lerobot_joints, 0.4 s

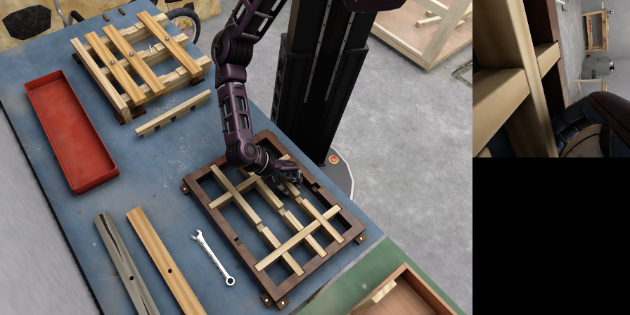R joints -5 31 -12 77 88 -68 -154, 343 -182 28, 53 34 -78, -53 85 1, 16, tips 13 24 104, 20 53 105, 5 53 105, -9 36 47, -18 35 42. Torso joints 830. Base. Camera 779 -386 875, -55 6 -84, 11 99 1
{"j1.pos": -4.6, "j2.pos": 31.3, "j3.pos": -12.1, "j4.pos": 77.3, "j5.pos": 88.0, "j6.pos": -68.3, "j7.pos": -153.5, "grip.pos": 20, "thumb_x.pos": 12.5, "thumb_y.pos": 24.1, "thumb_z.pos": 104.4, "index_x.pos": 20.1, "index_y.pos": 52.7, "index_z.pos": 105.4, "middle_x.pos": 5.1, "middle_y.pos": 52.5, "middle_z.pos": 105.3, "ring_x.pos": -8.6, "ring_y.pos": 35.6, "ring_z.pos": 46.6, "little_x.pos": -18.3, "little_y.pos": 34.7, "little_z.pos": 42.5, "t1.pos": 830.3, "forward.pos": 0.0, "left.pos": 0.0, "turn_left.pos": 0.0}

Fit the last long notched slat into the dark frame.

{"j1.pos": -6.3, "j2.pos": 33.3, "j3.pos": -11.2, "j4.pos": 83.3, "j5.pos": 88.0, "j6.pos": -68.7, "j7.pos": -149.1, "grip.pos": 39, "thumb_x.pos": 12.5, "thumb_y.pos": 17.1, "thumb_z.pos": 104.4, "index_x.pos": 20.0, "index_y.pos": 61.8, "index_z.pos": 105.2, "middle_x.pos": 5.1, "middle_y.pos": 61.5, "middle_z.pos": 105.3, "ring_x.pos": -8.5, "ring_y.pos": 33.6, "ring_z.pos": 53.8, "little_x.pos": -17.4, "little_y.pos": 32.7, "little_z.pos": 48.6, "t1.pos": 830.4, "forward.pos": 0.0, "left.pos": 0.0, "turn_left.pos": 0.0}
